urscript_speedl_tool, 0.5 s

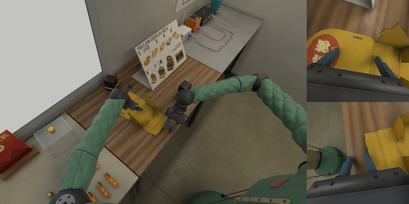R 139 881 447, -34 82 -46, -81 0 59, 36. L -68 882 608, 31 86 41, 80 0 -60, 109. Base. Camera 899, 5 81 58, 100 -6 0

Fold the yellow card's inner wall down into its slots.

speedl(in_tool([0.016, 0.025, -0.022, -0.23, 0.00, -0.16]), a=5) # right
rq_move(171) # right
speedl(in_tool([0.000, 0.000, 0.000, 0.00, 0.00, 0.00]), a=5) # left
rq_move(2) # left
set_base([0.000, 0.000, 0.000])
